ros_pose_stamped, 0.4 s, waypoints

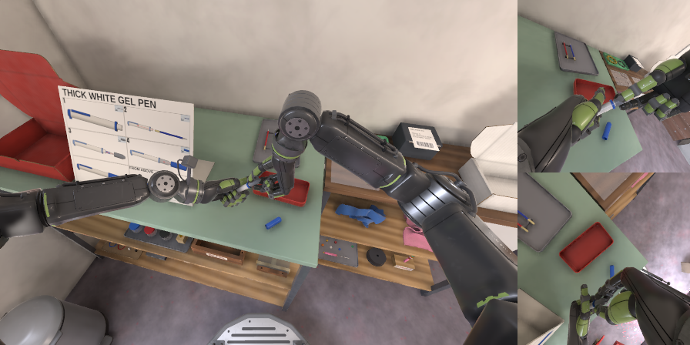R 432 6 154, 9 75 -66, -8 -65 -75, 6, tips 15 35 125, 25 56 127, 7 56 126, -10 40 66, -22 40 59. L 406 19 81, -46 -79 -40, -89 38 26, 0, tips 54 -100 78, 23 -46 56, 5 -44 52, -12 -42 46, -29 -43 46. Base. Head 0 49. Camera 101 1 570, 66 0 -76, 0 -100 0
right_pose: {position: {x: 0.4321, y: 0.0064, z: 0.1537}, orientation: {x: -0.909, y: 0.057, z: -0.026, w: 0.412}}
right_gripper: {position: 0.0062}
right_thumb: {thumb_x: 0.0154, thumb_y: 0.0345, thumb_z: 0.1253}
right_index: {index_x: 0.0248, index_y: 0.0557, index_z: 0.1268}
right_middle: {middle_x: 0.0066, middle_y: 0.0558, middle_z: 0.1258}
right_ring: {ring_x: -0.0099, ring_y: 0.0400, ring_z: 0.0657}
right_little: {little_x: -0.0218, little_y: 0.0395, little_z: 0.0590}
left_pose: {position: {x: 0.4057, y: 0.0186, z: 0.0813}, orientation: {x: 0.519, y: -0.657, z: 0.202, w: 0.509}}
left_gripper: {position: 0.0000}
left_thumb: {thumb_x: 0.0536, thumb_y: -0.1003, thumb_z: 0.0779}
left_index: {index_x: 0.0226, index_y: -0.0459, index_z: 0.0561}
left_middle: {middle_x: 0.0052, middle_y: -0.0439, middle_z: 0.0525}
left_ring: {ring_x: -0.0122, ring_y: -0.0419, ring_z: 0.0465}
left_little: {little_x: -0.0291, little_y: -0.0429, little_z: 0.0463}
base: {forward: 0.0000, left: 0.0000, turn_left: 0.000}
head: {pan: -0.001, tilt: 0.854}

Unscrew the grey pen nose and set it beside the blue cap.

right_pose: {position: {x: 0.4317, y: 0.0042, z: 0.1559}, orientation: {x: -0.871, y: -0.264, z: -0.168, w: 0.378}}
right_gripper: {position: 0.0000}
right_thumb: {thumb_x: 0.0163, thumb_y: 0.0506, thumb_z: 0.1194}
right_index: {index_x: 0.0220, index_y: 0.0451, index_z: 0.1228}
right_middle: {middle_x: 0.0055, middle_y: 0.0495, middle_z: 0.1223}
right_ring: {ring_x: -0.0099, ring_y: 0.0400, ring_z: 0.0627}
right_little: {little_x: -0.0208, little_y: 0.0395, little_z: 0.0560}
left_pose: {position: {x: 0.4055, y: 0.0187, z: 0.0811}, orientation: {x: 0.519, y: -0.657, z: 0.202, w: 0.509}}
left_thumb: {thumb_x: 0.0536, thumb_y: -0.1003, thumb_z: 0.0780}
left_index: {index_x: 0.0230, index_y: -0.0470, index_z: 0.0554}
left_middle: {middle_x: 0.0052, middle_y: -0.0449, middle_z: 0.0530}
left_ring: {ring_x: -0.0122, ring_y: -0.0429, ring_z: 0.0485}
left_little: {little_x: -0.0291, little_y: -0.0429, little_z: 0.0473}
head: {pan: -0.002, tilt: 0.853}
